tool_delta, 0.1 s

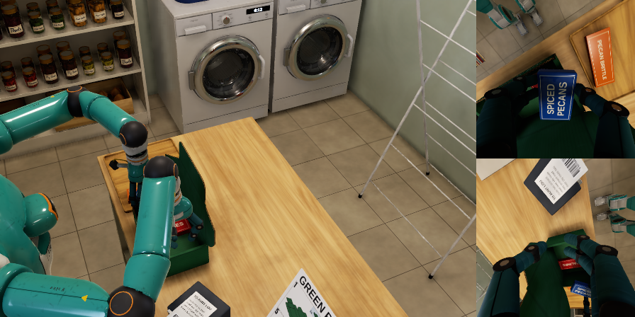R -135 969 821, 13 99 5, -98 13 -14, 25, tips 0 -22 145, 12 21 146, -12 20 146. L -278 1067 1070, -1 100 2, 15 -2 99, 51, tips 0 36 145, 12 -33 146, -12 -32 146. Base. Camera 2044, 0 65 76, 100 0 0

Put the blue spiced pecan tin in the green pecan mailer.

R500500500500500500501t500500500i500500500m500500500 L465453498500501471485t500463486i500529491m500529491 B500500500
